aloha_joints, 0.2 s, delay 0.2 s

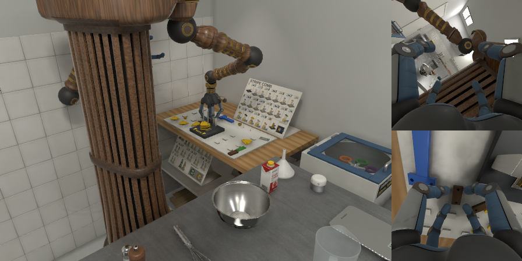R joints 32 69 -117 92 66 -65 -59, 613 -93 901, 0 0 -100, -63 78 0, 53, tips 0 -36 178, 37 0 178, 0 36 179, -37 0 179. L joints -48 -36 51 141 136 -82 130, 258 94 1388, -25 -92 30, 38 19 90, 138, tips 0 79 179, 78 0 179, 0 -79 179, -78 0 179. Torso joints 573. Base. Camera -1034 -995 1714, 76 48 -44, 52 -85 -2
[-0.844, -0.636, 0.884, 2.464, 2.369, -1.432, 2.271, 0.71, 0.000, 0.079, 0.179, 0.078, 0.000, 0.179, 0.000, -0.079, 0.179, -0.078, 0.000, 0.179, 0.559, 1.205, -2.046, 1.598, 1.150, -1.138, -1.025, 0.27, 0.000, -0.036, 0.178, 0.037, 0.000, 0.178, 0.000, 0.036, 0.179, -0.037, 0.000, 0.179, 0.573, 0.000, 0.000, 0.000]

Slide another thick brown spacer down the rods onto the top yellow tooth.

[-0.844, -0.636, 0.884, 2.464, 2.369, -1.432, 2.271, 0.71, 0.000, 0.079, 0.179, 0.079, 0.000, 0.179, 0.000, -0.079, 0.179, -0.079, 0.000, 0.179, 0.557, 1.196, -2.049, 1.588, 1.143, -1.132, -1.028, 0.27, 0.000, -0.037, 0.178, 0.037, 0.000, 0.178, 0.000, 0.037, 0.179, -0.036, 0.000, 0.179, 0.573, 0.000, 0.000, 0.000]
